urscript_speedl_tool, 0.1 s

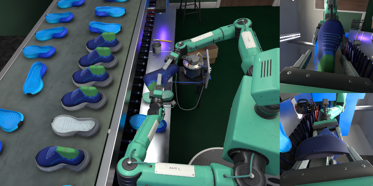R 48 877 823, -56 10 -82, 7 -98 -16, 90. L 15 878 771, 15 -16 97, -6 98 17, 82. Base. Camera 1920, -8 78 62, 99 11 0

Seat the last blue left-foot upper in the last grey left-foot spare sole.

speedl(in_tool([0.000, 0.000, 0.000, 0.00, 0.00, 0.00]), a=5) # right
rq_move(71) # right
speedl(in_tool([0.000, -0.002, 0.018, 0.00, 0.00, 0.00]), a=5) # left
rq_move(151) # left
set_base([0.000, 0.000, 0.00])
